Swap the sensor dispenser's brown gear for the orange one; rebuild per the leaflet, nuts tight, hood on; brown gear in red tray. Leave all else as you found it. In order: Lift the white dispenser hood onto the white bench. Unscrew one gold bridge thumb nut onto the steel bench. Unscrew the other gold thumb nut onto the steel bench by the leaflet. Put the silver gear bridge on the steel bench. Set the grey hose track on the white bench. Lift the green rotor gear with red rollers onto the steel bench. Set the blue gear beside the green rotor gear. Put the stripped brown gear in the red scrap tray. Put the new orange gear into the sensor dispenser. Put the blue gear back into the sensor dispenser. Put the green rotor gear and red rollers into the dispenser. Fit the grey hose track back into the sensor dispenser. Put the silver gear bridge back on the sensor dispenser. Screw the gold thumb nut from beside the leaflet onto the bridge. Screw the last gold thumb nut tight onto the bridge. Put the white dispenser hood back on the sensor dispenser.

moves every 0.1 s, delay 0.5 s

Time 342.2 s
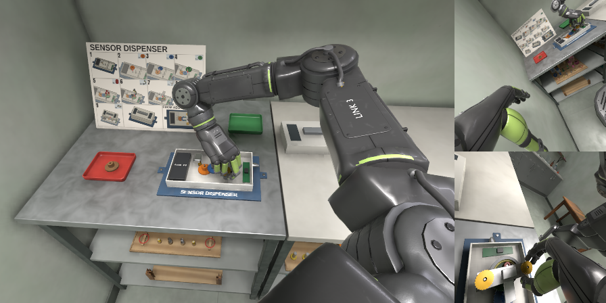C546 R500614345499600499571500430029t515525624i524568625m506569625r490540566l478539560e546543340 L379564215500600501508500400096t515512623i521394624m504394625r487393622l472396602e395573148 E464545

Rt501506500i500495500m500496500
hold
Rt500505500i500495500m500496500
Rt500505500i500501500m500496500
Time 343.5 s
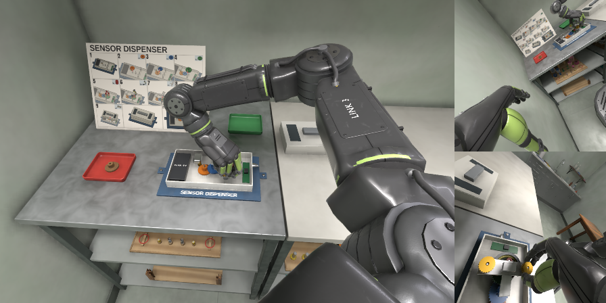C546 R500614345500600500586500449020t515530624i524565625m506566625r490540564l479539558e544543340 L379564215500600501508501400096t515512623i521394624m504394625r487393622l472396602e395574148 E464545

R501499500500551501500
R501498500499551501500r500501498l500501498
R501498500499552501500e544499484
R501498500500551501500t504508498i499494498r500501499
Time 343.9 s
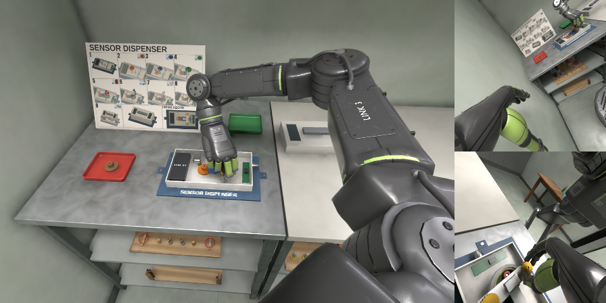C546 R500614345500600500539500408020t515530624i524565626m507565625r490540561l479540555e551545340 L379564215500600501508501400096t515512623i521394624m504394625r487393622l472396602e395573148 E464545

R501498500500551501500t505509498i499493498m499496498r499501499l500501499
R501499499499551501500t506510498
R501498499499546501500i498493498m500498499r500501499
R501498499500540500500t507510498m500499500r500502499
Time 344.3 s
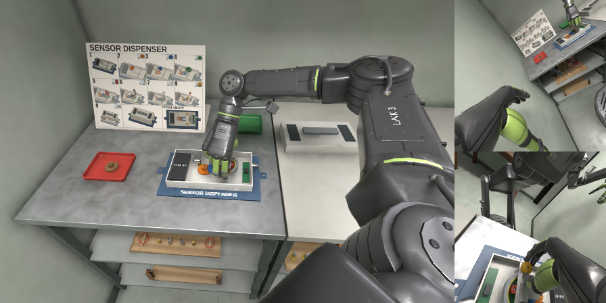C546 R500614345500600500455500411019t513531624i524565626m507565625r490540558l479541552e568546336 L379564215500600501508501400096t515512623i521394624m504394625r487393622l472396602e395574148 E464545

R501499498500537500500t508510498m500499500
R500500498500534500500
R500500498500533500500
R499501497499533500500t509510497
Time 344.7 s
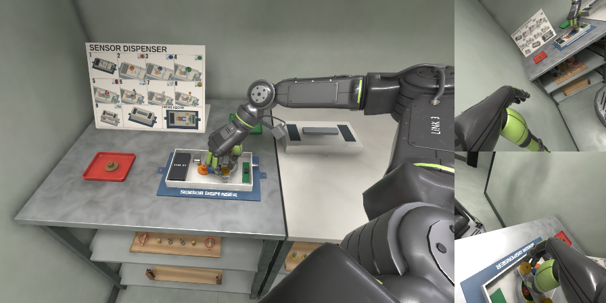C546 R500614345500600500409500459018t512531624i525565625m506563624r490541557l478542551e585546327 L379564215500600501508501400096t515512623i521394624m504394625r487393622l472396602e395573148 E464545

R499502496499534500500
R499502498500535500500
R499502499500536499500t509509498i499495499
R498502499500541499500t507505499i499496499m500499500r500500501l501499501
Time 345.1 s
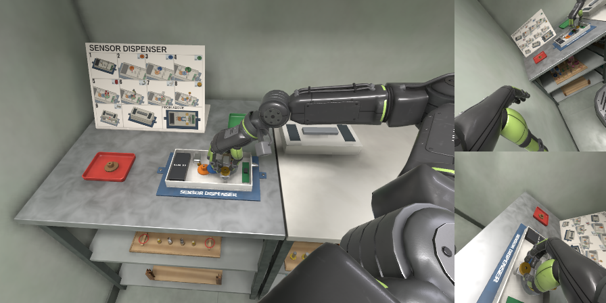C546 R500614346501600500401500515017t511531624i524565625m506562624r490543556l478542551e593547321 L379564215500600501508501400096t515512623i521394624m504394625r487393622l472396602e394573148 E464545

R499503501500546499500i499497499r500499502l501499502
R500504502500549499500
R501504501499551498500t502504499i500499500m500496498r500499502e447499528
R501504501499552498500e444497526
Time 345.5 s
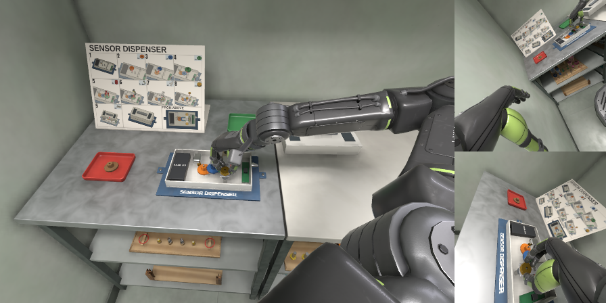C545 R500614345500600499421500562017t512532623i524564625m506563624r490543556l478542551e593548321 L379564215500600501508501400096t515512623i521394624m504394625r487393622l472396602e394573149 E464545

R502504501499552498500e447503519
R503504500499552498500e452507514
R503503499499551498500e456500510 Le500501499
R502501499499542498500e465487506
